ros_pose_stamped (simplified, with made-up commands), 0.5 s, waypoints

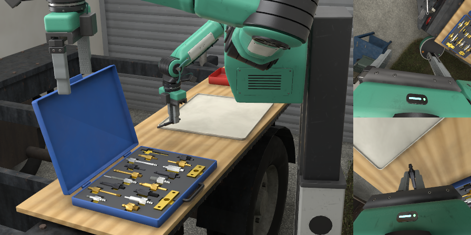R 377 -421 77, -2 -1 -100, -74 67 1, 17. L 389 559 550, 0 0 -100, 0 -100 0, 110. Base. Camera 64 1437 827, 15 -92 -37, -99 -15 -4
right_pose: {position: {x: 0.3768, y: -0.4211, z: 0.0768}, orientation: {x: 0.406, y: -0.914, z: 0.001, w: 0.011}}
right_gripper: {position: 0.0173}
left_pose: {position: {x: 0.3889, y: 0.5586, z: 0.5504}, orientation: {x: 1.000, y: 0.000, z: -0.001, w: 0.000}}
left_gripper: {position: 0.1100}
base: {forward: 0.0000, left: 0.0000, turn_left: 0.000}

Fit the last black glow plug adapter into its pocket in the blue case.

right_pose: {position: {x: 0.3886, y: -0.3624, z: 0.0775}, orientation: {x: 0.655, y: -0.755, z: -0.001, w: 0.006}}
right_gripper: {position: 0.0000}
left_pose: {position: {x: 0.3890, y: 0.5589, z: 0.5502}, orientation: {x: 1.000, y: 0.000, z: 0.000, w: 0.000}}
base: {forward: 0.0000, left: -0.0001, turn_left: 0.000}
